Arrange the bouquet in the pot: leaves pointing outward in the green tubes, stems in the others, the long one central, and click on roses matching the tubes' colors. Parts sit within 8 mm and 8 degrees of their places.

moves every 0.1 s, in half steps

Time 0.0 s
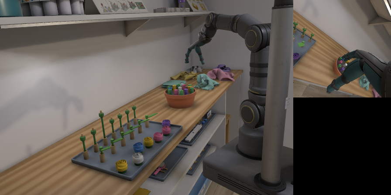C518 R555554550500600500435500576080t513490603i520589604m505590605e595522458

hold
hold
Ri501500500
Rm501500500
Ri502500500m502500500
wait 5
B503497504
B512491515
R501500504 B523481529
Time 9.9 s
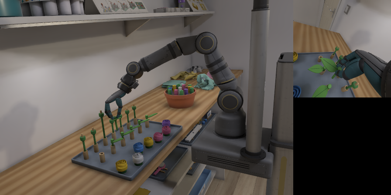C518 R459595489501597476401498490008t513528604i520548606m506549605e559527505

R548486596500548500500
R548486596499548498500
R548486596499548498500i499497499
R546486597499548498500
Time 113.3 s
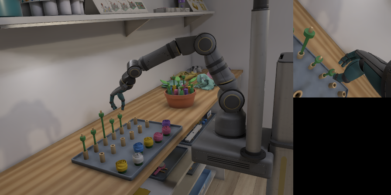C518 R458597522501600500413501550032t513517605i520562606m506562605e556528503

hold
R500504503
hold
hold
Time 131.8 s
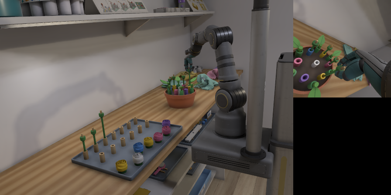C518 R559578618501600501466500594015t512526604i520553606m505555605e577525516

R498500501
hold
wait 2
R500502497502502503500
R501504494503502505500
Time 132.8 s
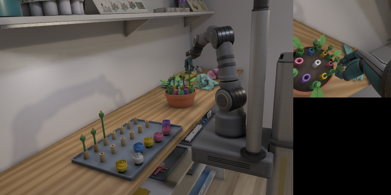C518 R559580617499600502467497594015t512526604i520553606m505555605e578525515

R498516501
R500512503
R498508501
hold
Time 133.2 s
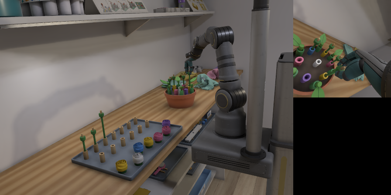C518 R559582617499600502467497594015t512526604i520553606m505555605e578525515

hold
hold
hold
hold
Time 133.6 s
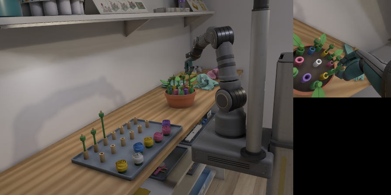C518 R559582617499600502467497594015t512526604i520553606m505555605e578525515

hold
hold
hold
R500508500t502511497m500494498
R500518500
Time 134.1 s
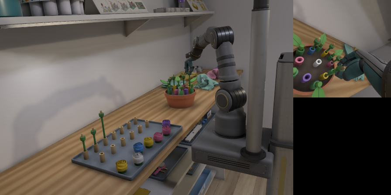C518 R559582617499600502467497594015t512526604i520553606m505555605e578525515

R499528498
R500532500
R500530500
R500526500t501509497i499495498m500496498
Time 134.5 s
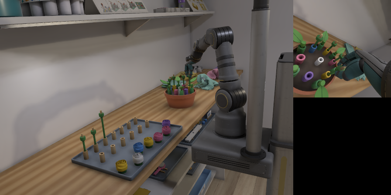C518 R559587617499600502467498594015t513526604i520553606m505554605e578525516

R498518501t500503499i500498499m500499499
R498512501t500499500i500501500m500501500
Rt500499500i500502500m500501500
R500500500t500498500i500502500m500502500
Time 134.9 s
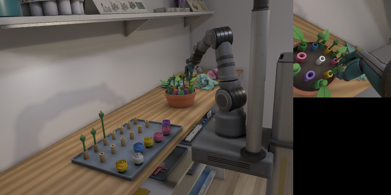C518 R559590617499600502467497594018t513524605i520554606m505556605e577525516

R500482500t500498500i500502500m500503500
R497464500t500495500i500506500m500506500
R490452497t500494500i500506500
R478452489500496500500m500502500
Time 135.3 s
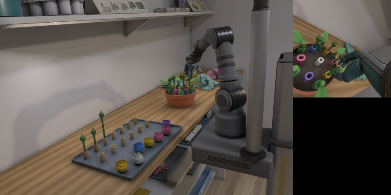C518 R559587617499600502467497594025t512521605i520558605m505560605e578525515

R448460475500492500500
R421470460500484500500
R396480446500480500500
R385490437500476500500
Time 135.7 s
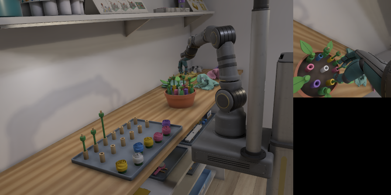C518 R547580611499600503460497592031t512517605i521561605m505561605e578524511

R380496430500474500500
R379498426500474500500
R383500424499474498500
R384500422497474500500
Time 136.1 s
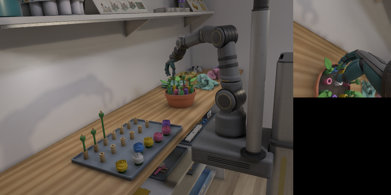C518 R526579599499600502447497584031t512517605i521561605m505561605e578523508

R386498418498472501500
R388498417498472501500
R392500412500474500500
R394500411500474500500
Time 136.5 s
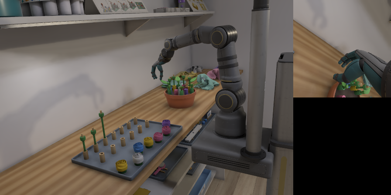C518 R507579584499600502434498575031t512517605i521561605m505561605e577523506

R396500407500474500500
R397498406500472500500
R399500402497474500500
R404500401497474500500
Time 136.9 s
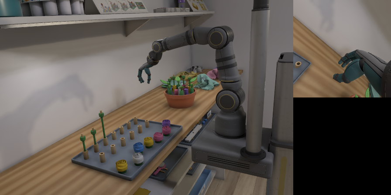C518 R489579568499600502423498563031t512517605i521561605m505561605e573524506

R406500397497474500500
R409498395500472500500
R411500391500472500500
R416500391500474500500
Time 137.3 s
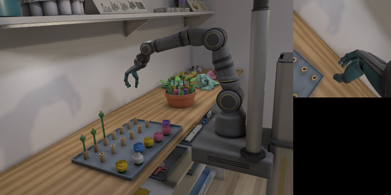C518 R472579550500600501413499550031t512517605i521561605m505561605e568525506

R419500388500474500500
R421498387500474500500
R424500385498474501500
R428500384498474501500
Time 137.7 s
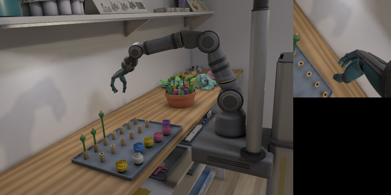C518 R458579530500600501407500536031t512517605i521561605m505561605e560527506

R430500380498474501500
R433502381500474500500
R437506378500474500500
R439512379500474500500
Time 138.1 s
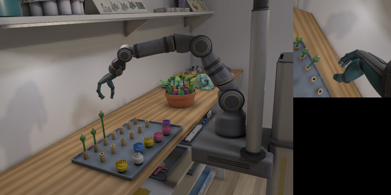C518 R448579512500600501403500523031t512517605i521561605m505561605e551531504

R444520383500474500500
R450530391500476500500
R462540407498478501500
R469548424498480501500
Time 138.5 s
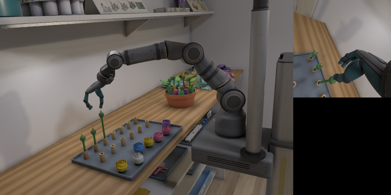C518 R437584490500600501400500507031t512517605i521561605m505561605e541538500

R479552449498486501500
R487550468500490500500
R494542485
R498530494
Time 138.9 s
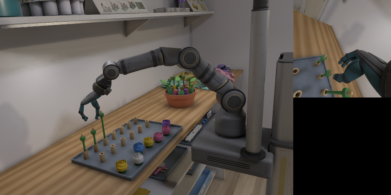C518 R434593482500600501400500499031t512517605i521561605m505561605e537541498

R500524500
R501516502
R502512503
R502510503
